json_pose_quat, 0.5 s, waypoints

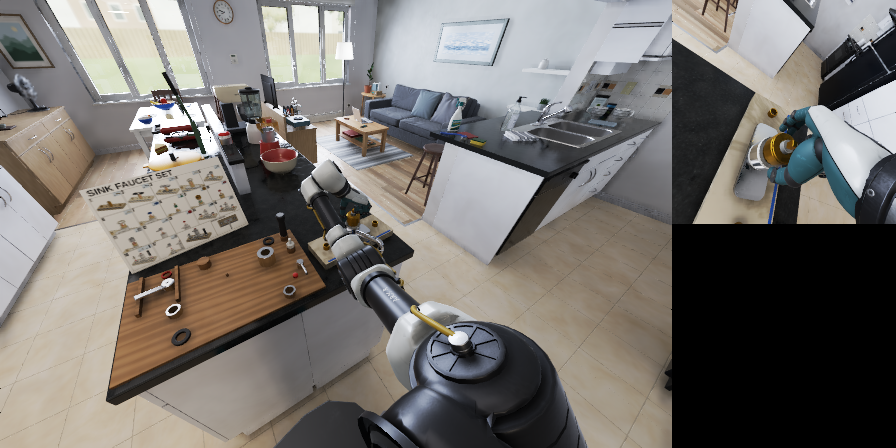R 507 -553 129, 0 0 -100, -29 -96 0, 61, tips 14 9 124, 24 84 126, 6 86 125, -10 40 62, -22 40 56. Base. Head -42 38. Camera 60 -63 624, 58 -52 -63, -67 -74 0
{"arm": {"position": [0.507, -0.553, 0.129], "rotation": [0.002, -0.989, 0.147, 0.002], "gripper": 0.061, "thumb": [0.014, 0.009, 0.124], "index": [0.024, 0.084, 0.126], "middle": [0.006, 0.086, 0.125], "ring": [-0.010, 0.040, 0.062], "little": [-0.022, 0.040, 0.056]}, "base": [0.000, 0.000, 0.000], "head": [-0.733, 0.671]}

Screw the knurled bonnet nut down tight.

{"arm": {"rotation": [0.003, -0.940, -0.340, 0.002], "gripper": 0.058, "thumb": [0.015, 0.010, 0.124], "index": [0.023, 0.084, 0.126], "middle": [0.006, 0.084, 0.125], "ring": [-0.010, 0.040, 0.065], "little": [-0.021, 0.040, 0.059]}}
